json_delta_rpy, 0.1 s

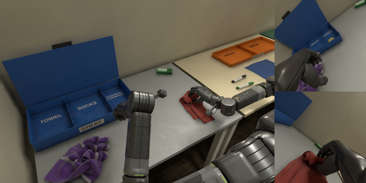R 550 -49 39, 66 7 -75, 74 8 67, 19, tips 15 30 124, 21 64 125, 4 64 125, -13 64 121, -28 66 109. L 435 403 192, 0 0 -100, -100 -9 0, 51, tips 15 -14 124, 21 -80 125, 4 -80 126, -12 -81 121, -28 -83 109. Base. Camera -42 607 777, 69 -35 -64, -47 -88 -3

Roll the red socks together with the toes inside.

{"right": {"position": {"x": -9.0, "y": -1.5, "z": 1.0}, "grip": 0.29, "thumb": {"thumb_x": 0.0, "thumb_y": -4.0, "thumb_z": 0.0}, "index": {"index_x": 0.0, "index_y": 3.8, "index_z": 0.0}, "middle": {"middle_x": 0.0, "middle_y": 4.0, "middle_z": 0.0}, "ring": {"ring_x": 0.0, "ring_y": 3.0, "ring_z": 0.0}, "little": {"little_x": 0.0, "little_y": 3.0, "little_z": 0.0}}}
